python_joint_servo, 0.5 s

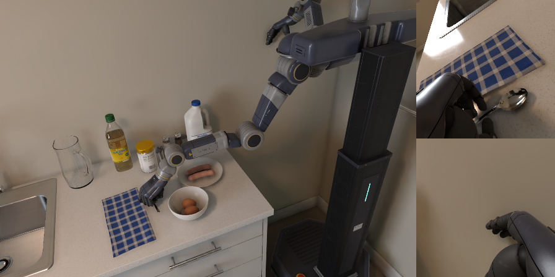R joints -81 89 51 102 -66 -100 -36, 422 58 417, 2 6 -100, 89 46 5, 96, tips 15 -12 123, 21 106 124, 4 106 125, -13 107 122, -28 104 102. L joints 88 40 -2 46 -2 -49 13, 119 808 3, 9 1 -100, 13 -99 0, 4, tips 18 -33 107, 18 -61 108, 6 -43 74, -10 -40 66, -21 -39 60. Torso joints 741. Camera -809 856 877, 79 -26 -55, -36 -93 -8
right.servo_j([-1.409, 1.555, 0.889, 1.774, -1.157, -1.754, -0.623])
right.gripper.move(0.096)
right.move_thumb(0.015, -0.012, 0.123)
right.move_index(0.021, 0.106, 0.124)
right.move_middle(0.004, 0.106, 0.125)
right.move_ring(-0.013, 0.107, 0.122)
right.move_little(-0.028, 0.104, 0.102)
left.servo_j([1.543, 0.703, -0.028, 0.802, -0.032, -0.855, 0.232])
left.gripper.move(0.004)
left.move_thumb(0.018, -0.033, 0.107)
left.move_index(0.018, -0.061, 0.108)
left.move_middle(0.006, -0.043, 0.074)
left.move_ring(-0.010, -0.040, 0.066)
left.move_little(-0.021, -0.039, 0.060)
torso.move(0.741)

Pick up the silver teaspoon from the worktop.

left.gripper.move(0.001)
left.move_thumb(0.018, -0.038, 0.107)
left.move_index(0.020, -0.051, 0.108)
left.move_middle(0.007, -0.044, 0.074)
left.move_ring(-0.010, -0.040, 0.065)
